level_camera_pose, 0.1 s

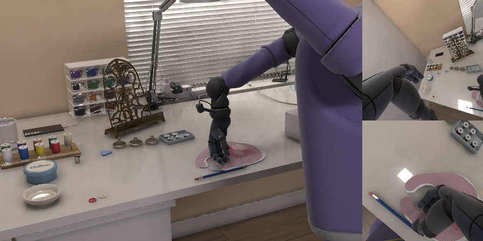R 108 566 1348, 31 67 -68, -28 74 61, 27, tips 17 19 106, 26 62 107, 7 62 107. L 57 51 1206, 0 100 0, 93 0 -36, 83, tips 17 11 104, 26 -92 107, 7 -92 107. Camera 601, -1 32 95, 100 4 0
R527641587531567432472574561027t500500500i500500500m500500500 L514513552500600500593500464083t500500500i500500500m500500500

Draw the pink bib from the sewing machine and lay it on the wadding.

hold
